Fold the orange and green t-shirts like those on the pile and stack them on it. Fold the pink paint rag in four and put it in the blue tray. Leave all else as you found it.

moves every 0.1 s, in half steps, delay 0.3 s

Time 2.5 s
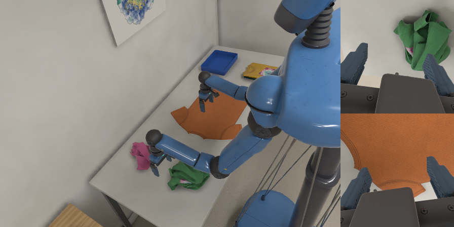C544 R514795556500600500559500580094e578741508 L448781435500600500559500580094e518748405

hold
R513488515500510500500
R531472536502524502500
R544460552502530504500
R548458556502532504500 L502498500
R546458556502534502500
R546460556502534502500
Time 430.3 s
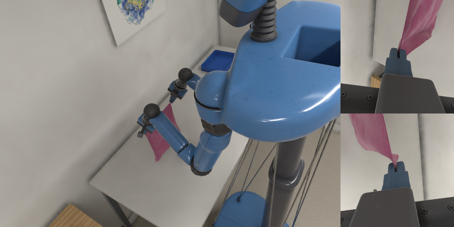C544 R466752527456587521427451548002e556743487 L430752472464587532573548452002e501743404

R555500464500500498500 L555500464
R555500464 L555500464
R555500466498500498500 L553500464498500498500
R555500466 L553500464
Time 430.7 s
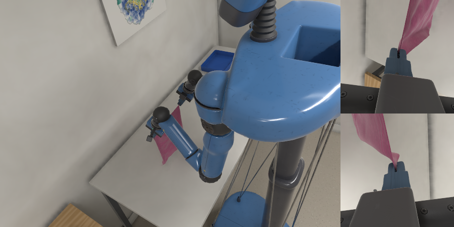C544 R478752519456588520427452548002e567745482 L442752463465588532574547452002e510745396

R553502466498500498500 L553500466498500498500
R544508473 L542506471
R529514482498500498500 L530516480498500498500
R515524491 L515524491
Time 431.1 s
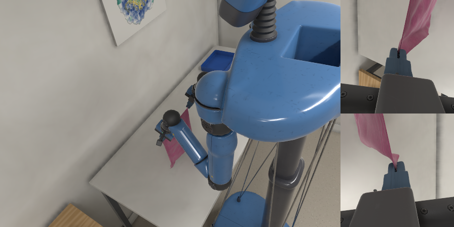C544 R490752511457588520426454549002e578746478 L454752455465589531574546451002e518746387

R502528500498500498500 L500530498498500498500
R483530511498500496500 L481532511498500498500
R466530521 L466530521498500498500
R458528529500500498500 L458528527498500498500
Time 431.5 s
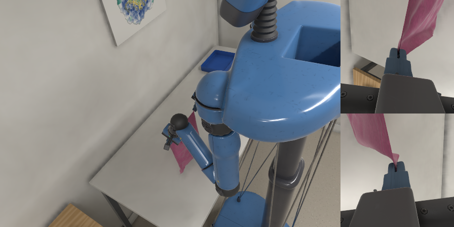C544 R496755507459589518425455549002e585745475 L460755452467589530575544451002e522745381

R458528529498500498500 L456528527498500498500
R458528529498500498500 L458528527498500498500
R458528529 L458528527498498498500
R458528527500500498500 L458528527498498498500
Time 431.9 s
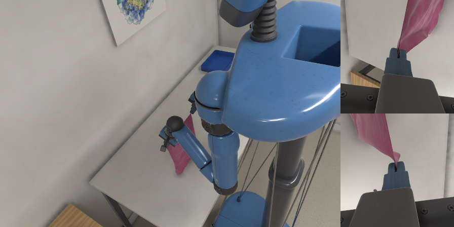C544 R489762512461590518424457550002e578746478 L453762456469590529576542450002e518746387

R460532527498500496500 L458532527498500498500
R458534529 L458534527498500498500
R458534531498500498500 L456534527498500498500
R458534529498500498500 L456534527498500498500
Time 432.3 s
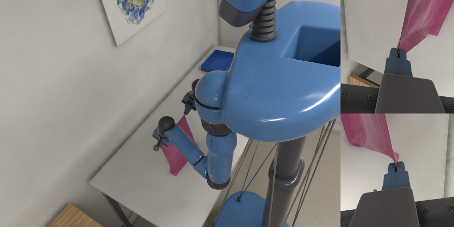C544 R480768517463591516423460550002e569745481 L444768462471592527577540450002e512745394

R458534529498500498500 L456536527498500498500
R458534529498500498500 L458534527498500498500
R458534529498500498500 L458534527498500498500
R460532527498500496500 L458534527498500498500
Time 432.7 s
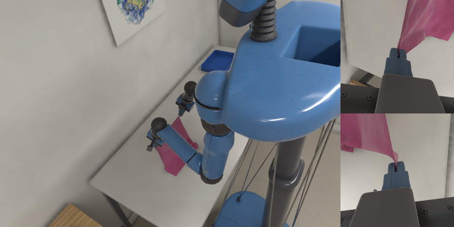C544 R471776523465592515423462551002e561744485 L435776468473593526578537449002e505744400

R462532527 L460532525498500498500
R460532527498500498500 L460530525498500498500
R460532527498500498500 L460532525498500498500
R462530527 L460532525498498498500
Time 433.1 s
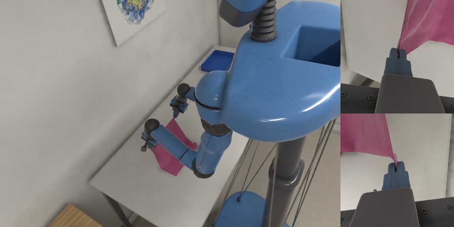C544 R462784529467593513422465551002e552742489 L426784474475594525578535448002e498742406

R462530527498500498500 L460532525498498498500
R462530527498500496500 L460530523498500498500
R464528523 L462528521500500498500
R477518514 L475518514500500498500
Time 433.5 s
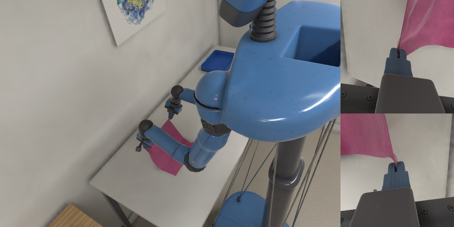C544 R453791535468594512421467552002e543738494 L418791480477594523579532448002e489738413

hold
hold
hold
hold
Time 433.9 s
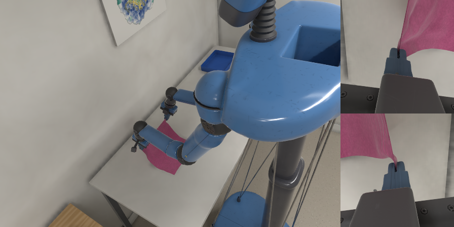C544 R447796539470595511420469552002e537735497 L411796484479595523580530448002e484734417

hold
hold
R519500489500502498500 L519502487498500502500
R542500475502502498500 L540500473496498502500
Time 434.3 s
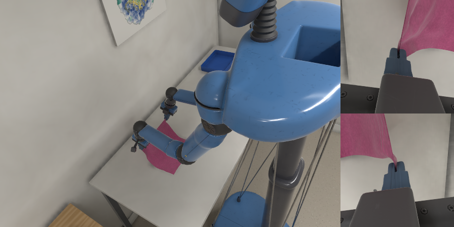C544 R447796539470595512420468552002e537735497 L412796483478595523580531448002e484734417

R553502468504502498500 L551500466496498504500
R551502468504502496500 L551502466
R546508469 L549510468498500500500
R544516471 L544514471
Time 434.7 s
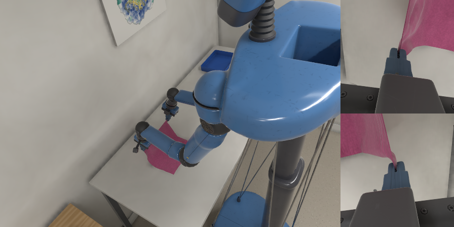C544 R453796535471595513421468552002e544739493 L417796480477595521580531448002e491738412

R542520473498500498500 L542518473498500498500
R540518473 L544520471
R540520473498500498500 L544520471498498498500
R538522475 L542520473
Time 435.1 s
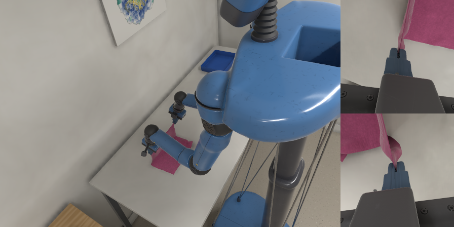C544 R463798528472595514421469552002e554742488 L428799473477595520579531448002e500742405

R532526478 L536526477498500498500
R525532482498500498500 L530532480
R519534485 L527534484
R519536485 L527536484
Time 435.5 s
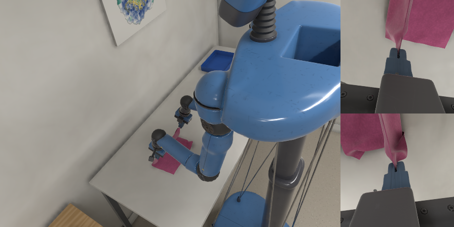C544 R471803523473595513420470553002e562744484 L437803467478596519580529448002e507744398

R519534485500500498500 L525534484498500498500
R517530487 L523532486
R511528491 L521530488498500498500
R509526493 L519528489
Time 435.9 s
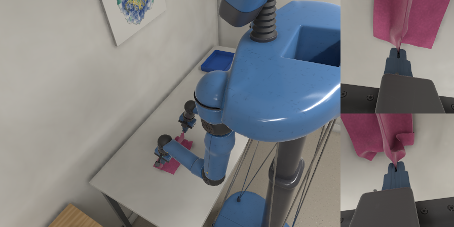C544 R476811519474596513420471553002e565745482 L443811463478596518580528448002e511745394

R506526494 L517530491498500498500
R506526494 L515528491
R502516496 L508516495
hold
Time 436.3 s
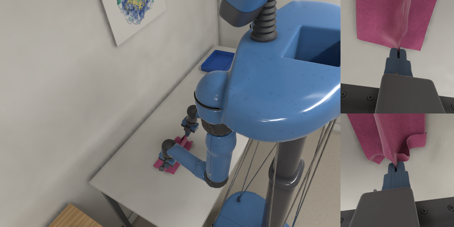C544 R479817517475596513420472553002e567745482 L448818461480596517581527447002e513745393

hold
hold
hold
R496480504502500498500 L487480507
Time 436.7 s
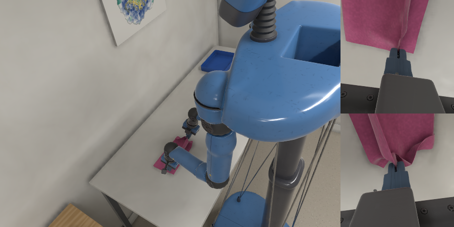C544 R479820517475596513420472553002e567745482 L449821460480597517581526447002e513745392

R491462509506502496500 L475460514502500500500
R489456511508502495500 L471454516502500502500
R487456511508502495500 L473454516
R487454513508504497500 L473454518502500502500
R487456513508504497500 L471454518502500502500
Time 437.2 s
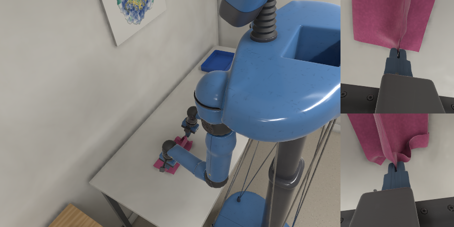C544 R478815518476596516420471553002e566745482 L446815462480596518581527448002e511745394

R479454516510502497500 L469452518502500504500
R470450520512504497500 L466448520502500504500
R468448522512504497500 L466448521502500504500
R468448522512504497500 L466448521502500504500
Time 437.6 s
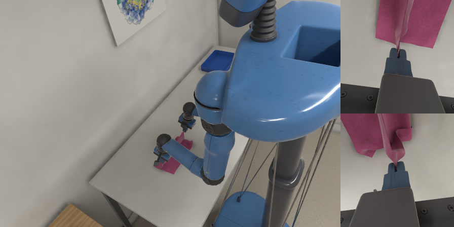C544 R475805521479595523420470552002e562744483 L439805466478596519580529448002e508745398

R470448520512504497500 L471448518504500504500
R477446516512504497500 L477446514504500504500
R492442505512504499500 L492442505504500506500
R504440496514504501500 L504442496504500506500
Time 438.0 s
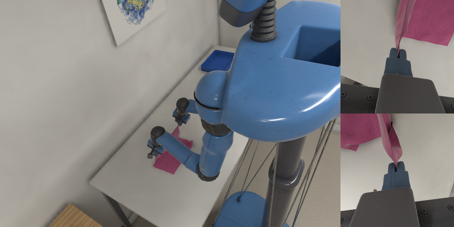C544 R468793526482593533421467552002e554743485 L432793470475594521579533448002e503743402

R510440495514504501500 L511442493504500506500
R510440495512506501500 L510440495504500506500
R510440495512506501500 L508440495504500506500
R508442495512504501500 L506442494504500506500
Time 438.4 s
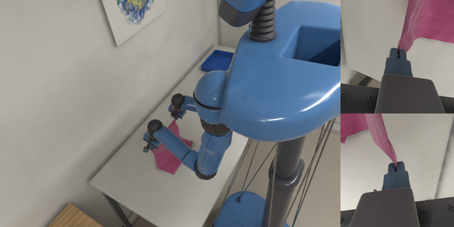C544 R466781527484589542423462550002e553742484 L430781471471593524578538449002e503743402

R511452493510502501500 L511450493504500506500
R517458489508502501500 L517458491504500504500
R521462488508502503500 L519462487504500504500
R521464488508504503500 L519462487504500504500
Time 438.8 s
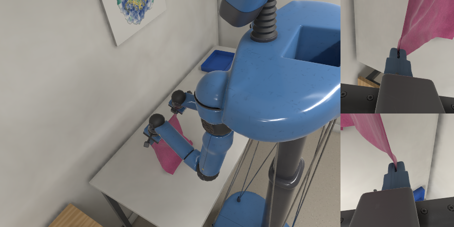C544 R468768525484585551425457549002e553742482 L432768470466590526576543451002e505744401

R519464487506504500500 L521464488502500504500
R519464487506502500500 L519466487502500504500
R519466487506502502500 L517466487502500504500
R517468487506502502500 L517466489502500504500
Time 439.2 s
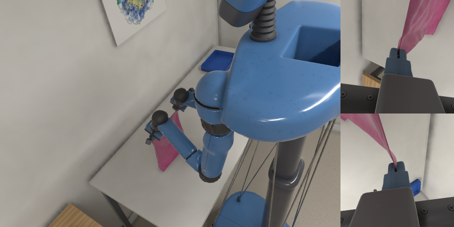C544 R473759522484582556426453548002e555743481 L437759467463588529574547452002e507744399

R511480493 L513478493502500502500
R504492498
hold
hold
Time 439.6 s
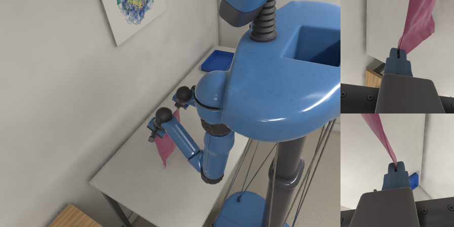C544 R476752520484579559428450547002e556743480 L440752464460587530573550452002e509745397

hold
hold
hold
hold
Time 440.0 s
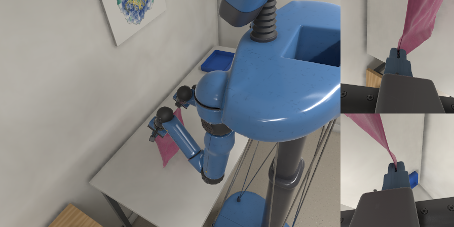C544 R477752520484579559428450547002e556743480 L441752464460587530573549452002e509745397

hold
hold
hold
hold
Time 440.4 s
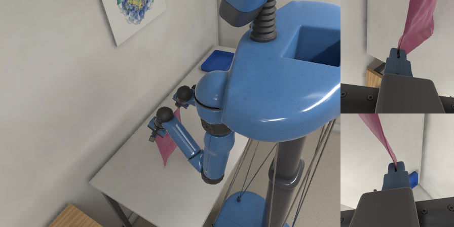C544 R477752520484579559428450547002e556743480 L441752464460587530573549452002e509745397

hold
hold
hold
hold
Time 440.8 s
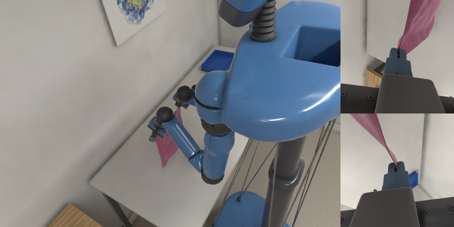C544 R477752520484579559428450547002e556743480 L441752464460587530573549452002e509745397

hold
hold
hold
hold
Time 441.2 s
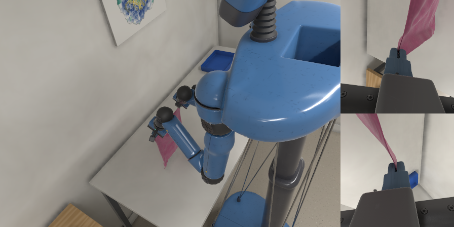C544 R477752520484579559428450547002e556743480 L441752464460587530573549452002e509745397

hold
hold
hold
hold
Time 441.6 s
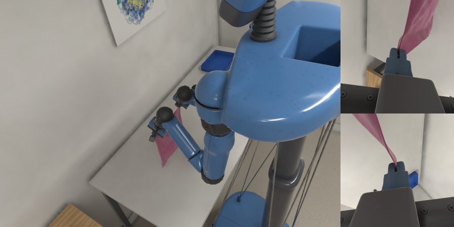C544 R477752520484579559428450547002e556743480 L441752464460587530573549452002e509745397

hold
hold
hold
hold
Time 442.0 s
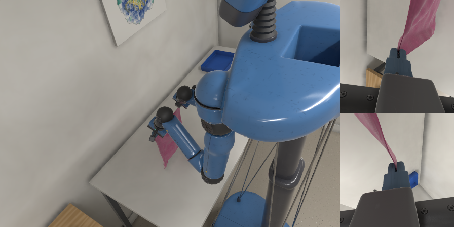C544 R477752520484579559428450547002e556743480 L441752464460587530573549452002e509745397

hold
hold
hold
hold
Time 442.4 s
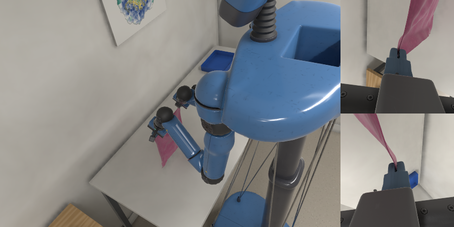C544 R477752520484579559428450547002e556743480 L441752464460587530573549452002e509745397

hold
hold
hold
hold
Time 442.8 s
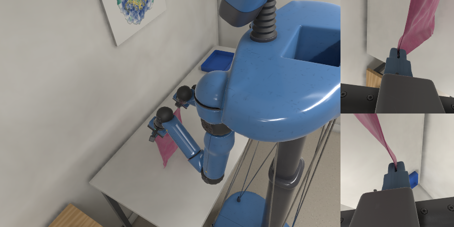C544 R477752520484579559428450547002e556743480 L441752464460587530573549452002e509745397

hold
hold
hold
hold
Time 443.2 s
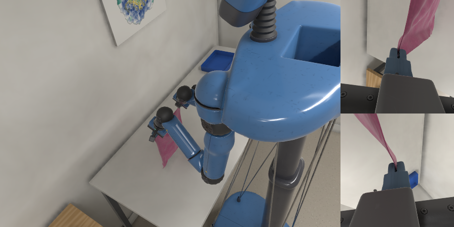C544 R477752520484579559428450547002e556743480 L441752464460587530573549452002e509745397

R498500502 L498498502
R483500511 L483498511
R466498521 L466500521
R460498529498498502500 L456500527
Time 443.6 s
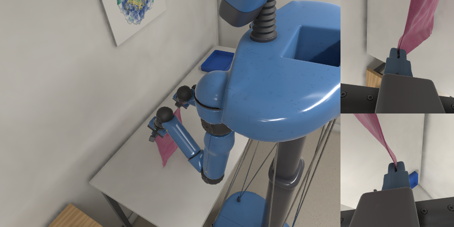C544 R476752520484579559428450547002e556743480 L440752464460587530573550452002e509745397

R460500529 L456500527
R460500527 L458500525
R462498527500500502500 L460500523
R462498525 L462498523
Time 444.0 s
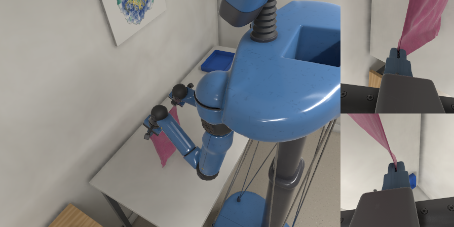C544 R468752525483580558427450547002e549741482 L432752470461587530573549452002e502743403

R462498527498498502500 L462498523
R464500525 L462500523
R468504524 L464504519
R483516513 L481514509500500500500
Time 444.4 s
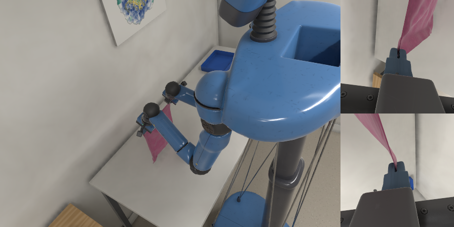C544 R460752532483580557428450548002e541738485 L423752475461587530573549452002e496740409

R500524500498500500500 L500524498
R517528489498500498500 L517528489498500498500
R529526482498500498500 L527526482
R538526477498500498500 L538526475498500498500
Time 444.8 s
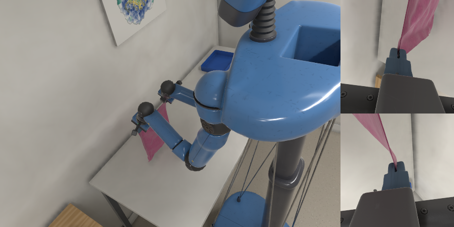C544 R455755535483581556427451548002e538737486 L418755478461587530573549452002e494740410

R544526471498500496500 L544524471498500496500
R548526470498500496500 L546526469496500496500
R548528470498500496500 L546528469496500496500
R548530470498500496500 L548528470498500496500
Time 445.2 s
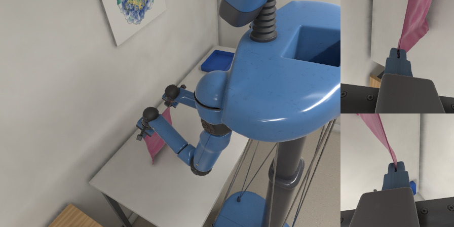C544 R463761529484582555426453548002e546740484 L426761473463588529574546451002e500742405

R548532470496500496500 L548530470498500496500
R546534469496500496500 L547534467496500496500
R546536471498500496500 L547536467496500496500
R548538472498500494500 L546536469496500496500
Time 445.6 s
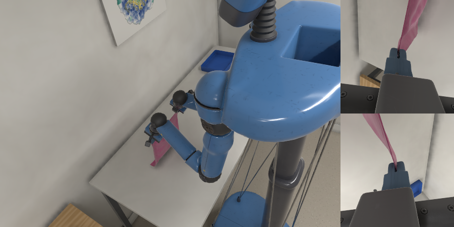C544 R473768523486583553425456549002e557744481 L437768466466590527575543451002e508745397

R546536469496500496500 L546536471496500496500
R546536471496500496500 L546536469498500496500
R546538471496502496500 L544536469498500496500
R544536471496500496500 L542536471496500496500
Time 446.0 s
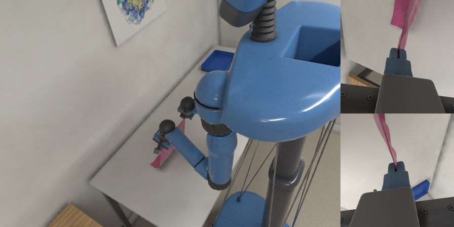C544 R484776516489585552423460550002e567745479 L447776459469592524577539449002e517746388

R540534473496500496500 L540534473496500496500
R538534475498500496500 L540534475498500496500
R540534477498500496500 L540534475498500496500
R540534475496500496500 L538532475496500496500
